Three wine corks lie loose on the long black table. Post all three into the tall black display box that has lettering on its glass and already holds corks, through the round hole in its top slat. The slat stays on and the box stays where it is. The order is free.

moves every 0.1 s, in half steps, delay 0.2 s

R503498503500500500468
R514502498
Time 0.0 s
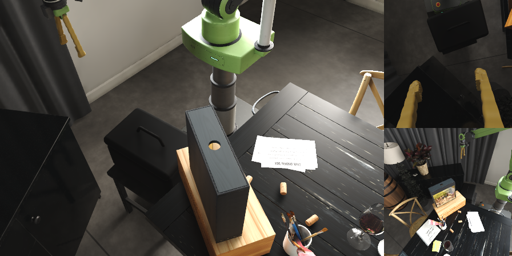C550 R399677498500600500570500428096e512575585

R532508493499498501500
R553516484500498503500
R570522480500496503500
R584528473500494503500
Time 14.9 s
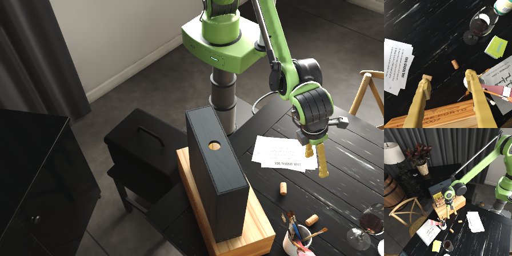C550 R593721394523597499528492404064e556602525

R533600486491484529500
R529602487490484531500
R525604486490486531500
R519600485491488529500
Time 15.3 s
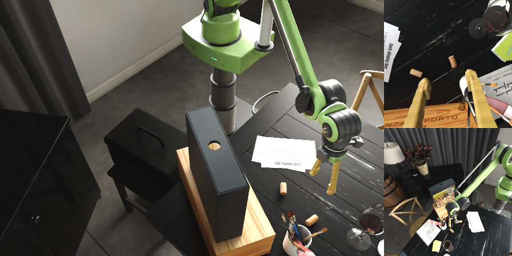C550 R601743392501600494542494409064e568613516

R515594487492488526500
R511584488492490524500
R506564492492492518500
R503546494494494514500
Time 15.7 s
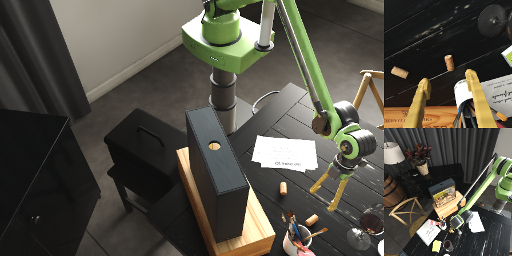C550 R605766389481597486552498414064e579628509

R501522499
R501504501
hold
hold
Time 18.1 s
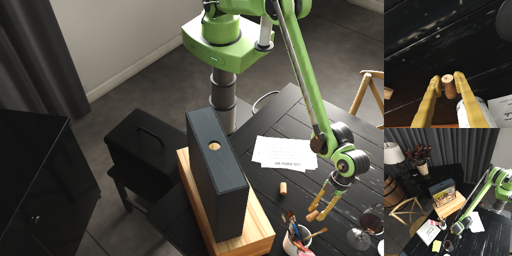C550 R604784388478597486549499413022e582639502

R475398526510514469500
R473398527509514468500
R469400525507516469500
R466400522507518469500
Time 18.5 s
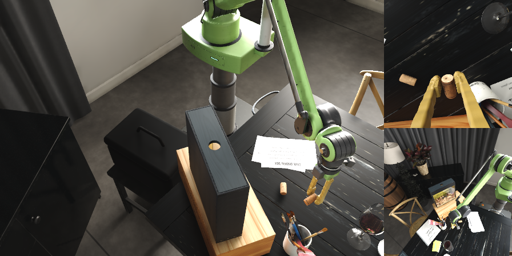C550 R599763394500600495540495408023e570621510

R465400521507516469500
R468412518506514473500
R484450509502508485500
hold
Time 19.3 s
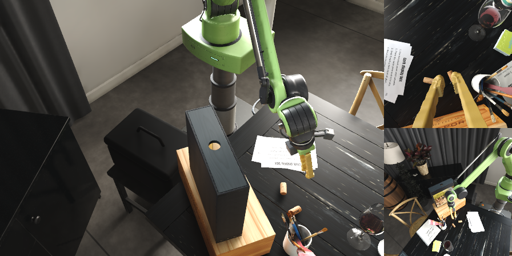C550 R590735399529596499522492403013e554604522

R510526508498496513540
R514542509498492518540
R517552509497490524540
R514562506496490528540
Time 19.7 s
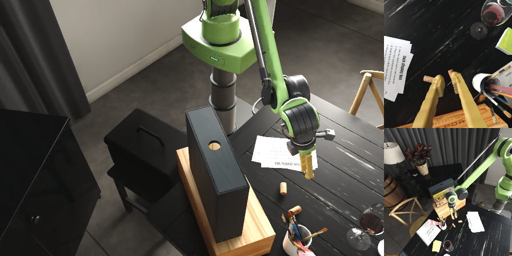C550 R590737400525597499524493403013e555604522

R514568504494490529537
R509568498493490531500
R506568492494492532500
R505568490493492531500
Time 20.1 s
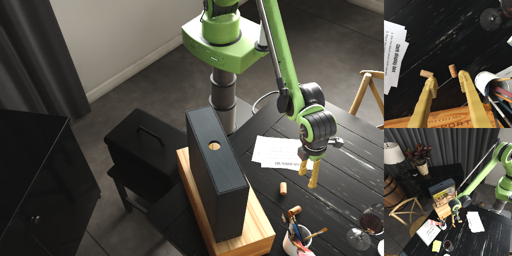C550 R593751402507600497533495406044e563610518

R502568487493492531500
R499560487493494528500
R499552487493496525500
R498540491493496519500
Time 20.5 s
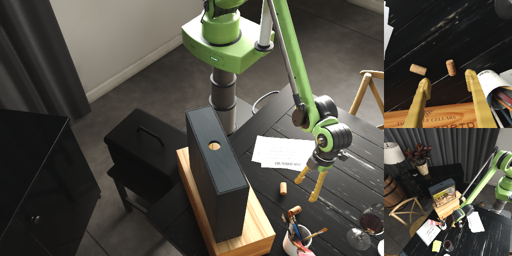C550 R593766399484598491540498408064e572620512

R500528494496496514500
R501514499498498507500
hold
hold
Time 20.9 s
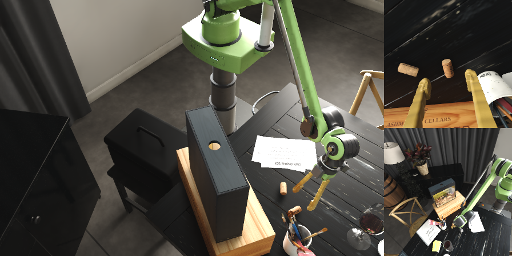C550 R593776397470594486543500410064e578629508

R500498500
hold
R501498501
R501508501
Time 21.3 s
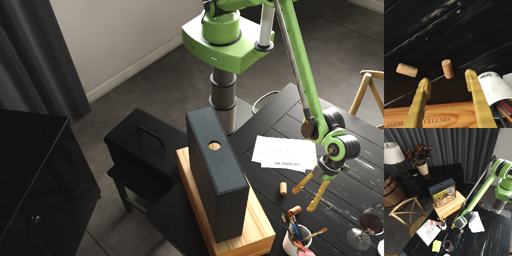C550 R593777397469594486543500410064e579629507

R499522499499500501500
R497536497
R497546497
R497546500
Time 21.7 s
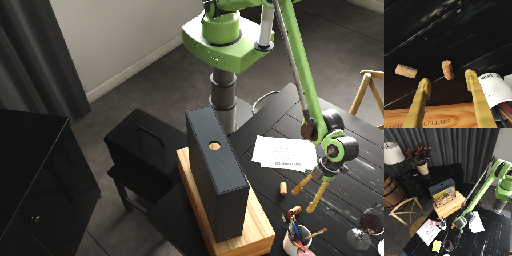C550 R593778397469594485543500410064e579631507

R499542501
R501532501500502500460
R501522501500502500460
R501512501500500500460
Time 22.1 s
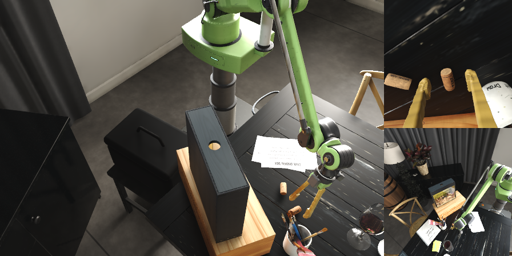C550 R592789396469594485543500410064e580637503

R501502501500500500460
R503498500500500500460
R501498501500500500466
hold
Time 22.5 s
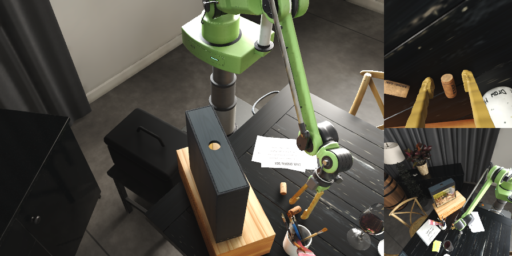C550 R592792396469594485542500409052e580640502

hold
hold
R503478503502502496500
R503456503503504489500
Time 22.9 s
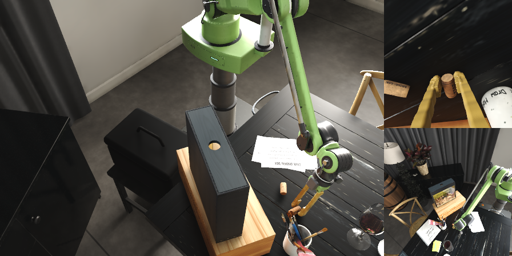C550 R592792396469594485542500409022e580640502

R500434506507506481500
R495420507507508475500
R487406509507510472500
R481400509506512471500
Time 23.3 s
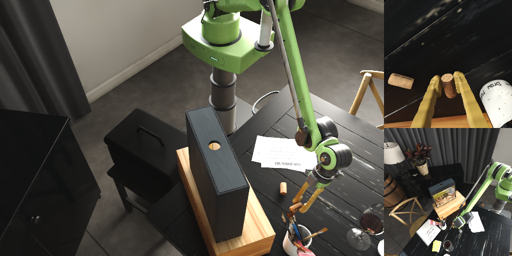C550 R592786396474596488540499408021e577633504

R478400506507514469500
R477400507507514469500
R474400507506514471500
R473400506506516471500
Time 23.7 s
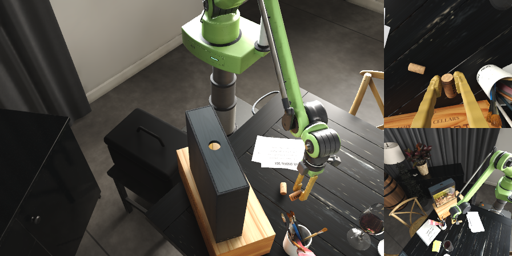C550 R588763398497600496531497405021e565618511

R471402504504516469500
R469402504503514470500
R469400504503514470500
R469402504503516470500
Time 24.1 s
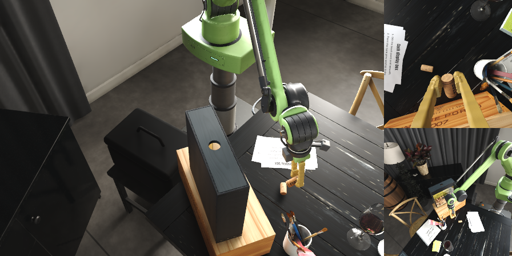C550 R582741398519598500519496402021e554606520

R466404501501516472500
R463402501500516470500
R462404502500516470500
R460406501499514472500
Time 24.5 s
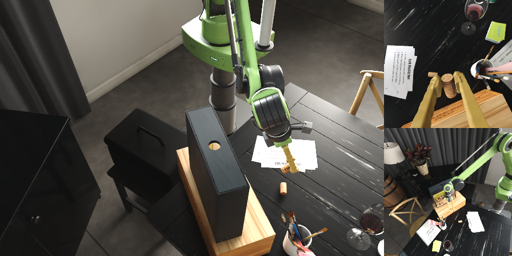C550 R574720399540592498506495400021e545598528

R458406498499514472500
R455408498499516472500
R451408496499516472500
R448410496497516473500
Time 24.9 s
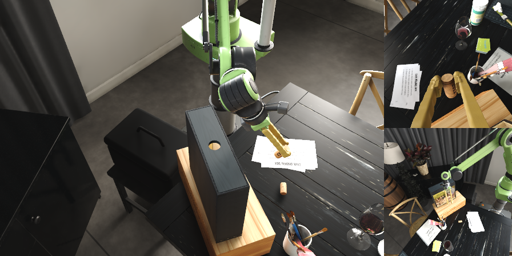C550 R566701399556583494495495400021e537592536

R441416494494518473500
R434422492494518473500
R425432492494518473500
R418442490494518473500
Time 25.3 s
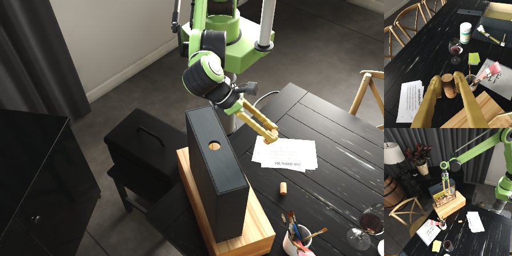C550 R555682397570570485482496402021e530588543

R411454488493518474500
R406470485494518476500
R410488487493516477500
R418498490493514480500
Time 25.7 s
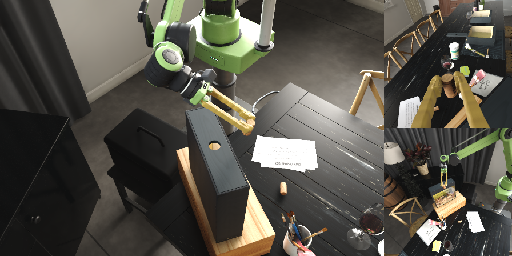C550 R535666395580551470467498406021e522587546

R439504493495512486500
R459506494496508490500
R479504497
hold
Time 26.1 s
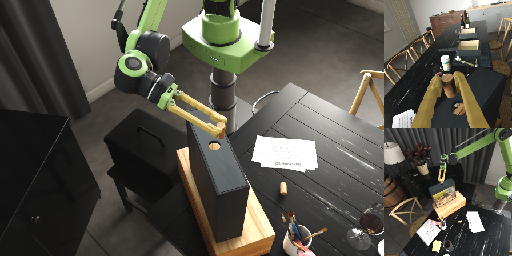C550 R517666392584537459456500410021e515590543

hold
hold
R504508502500502500500
R506518503
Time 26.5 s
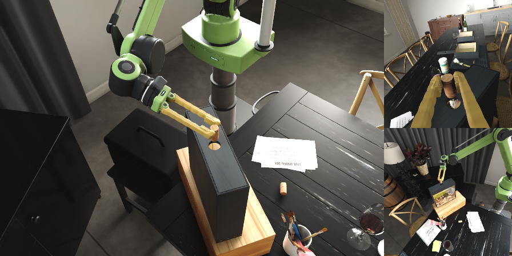C550 R514666391584535458455500411021e513591542

R504522502
R501522501
R501520501
R503518503
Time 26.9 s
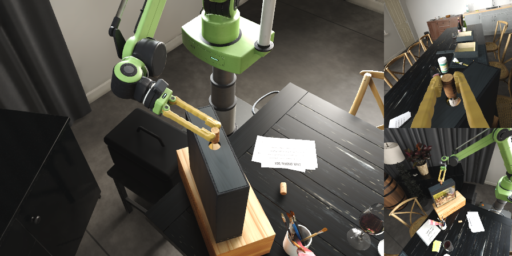C550 R514670391583535457454500411021e513592542

R503518503
R503516500
R503512500
R501510501
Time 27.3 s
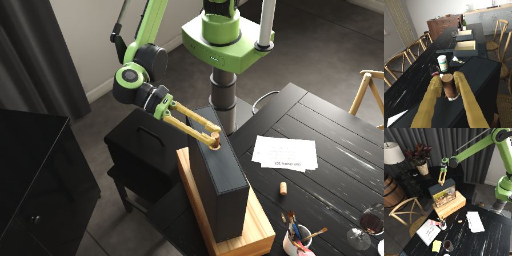C550 R514675391583535457454500411021e512593540

hold
R501500501
hold
hold
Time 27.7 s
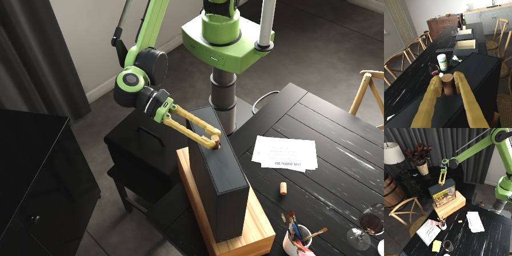C550 R514677391583535457454500411021e512594539

R501496501499500501540
R501496501499500501540
R503496503500500500540
R503496500500500500540
R503496500500500500535
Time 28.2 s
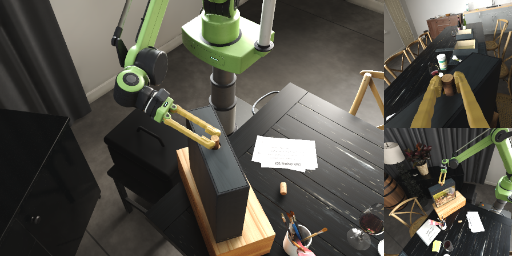C550 R514677391583535457454499411025e512594539

hold
hold
hold
hold
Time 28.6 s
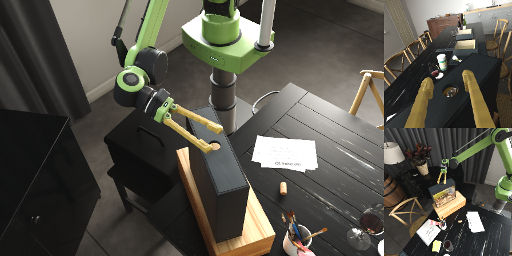C550 R514677391583535457454499411059e512594539

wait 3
R518488508498498507500
R535480515496494514500
R558476523495490518500
R572480526495486524500
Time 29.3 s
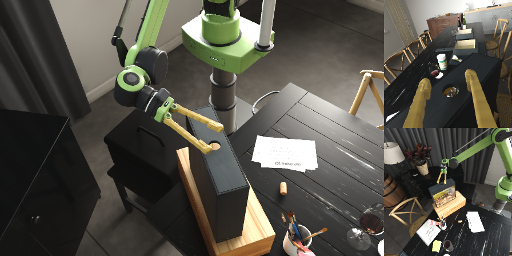C550 R515677391583535457455499411064e513593540

R583488530493482528500
R589496533490480528500
R588504532492478526500
R586512533492478526500
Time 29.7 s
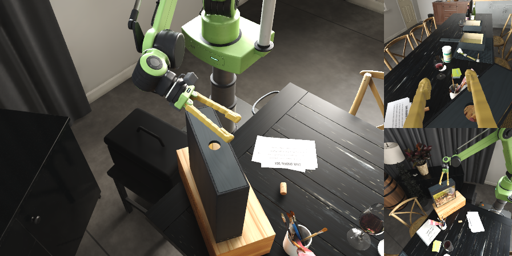C550 R530673397580549464466487407064e521587547

R583520533490478528500
R578526532489478526500
R573532531490476525500
R571538528490476525500
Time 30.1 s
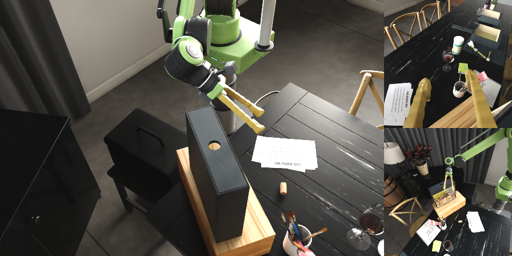C550 R546675403574560471483476405064e529582554

R567546526490476525500
R562550527490476525500
R555556526489476523500
R551560524489476523500
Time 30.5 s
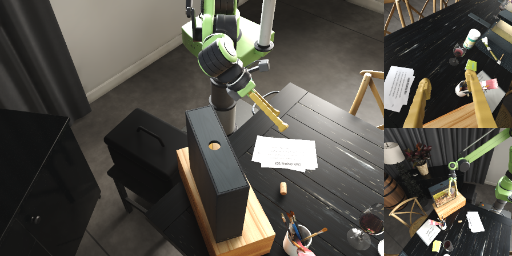C550 R564685410565573479508466406064e536581556

R547564522487476525500
R543566521487476525500
R537570520489476526500
R533574516490476525500
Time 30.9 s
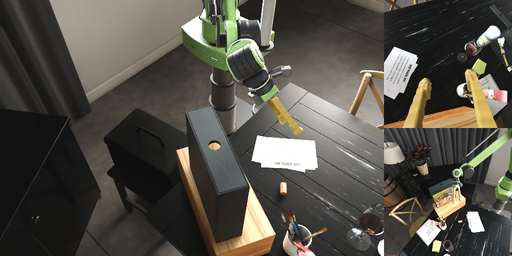C550 R573696415556581482528462412064e541581555

R529576514489476523500
R525576515487476525500
R521576514487476525500
R518578514489476523500
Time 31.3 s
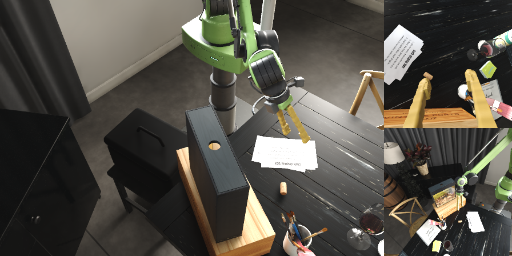C550 R581713419543589484551461423064e546583551

R512580511490476525500
R511580509489476526500
R510580508489476526500
R504582507489476526500
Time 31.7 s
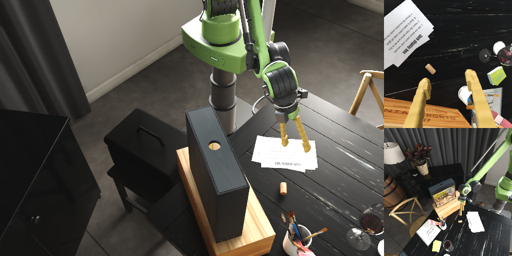C550 R585730422530594481570465438064e551587544

R503582506490476525500
R501580504490476525500
R498580504490476525500
R494578503490478525500
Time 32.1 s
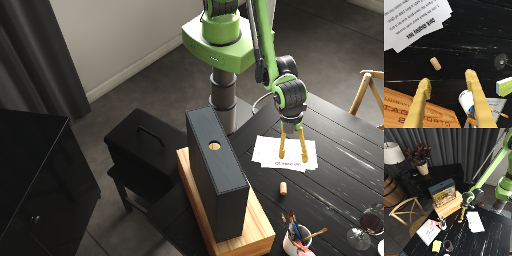C550 R586751423514596476588477458064e557594535

R494574503490480525500
R496566501493482522500
R497550500495486518500
R497534500498490513500
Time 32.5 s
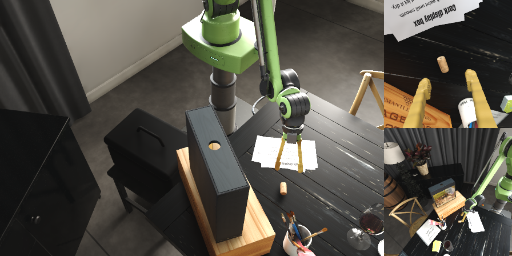C550 R585768423501595469596491475064e564603526

R499516501498494507500
hold
hold
hold
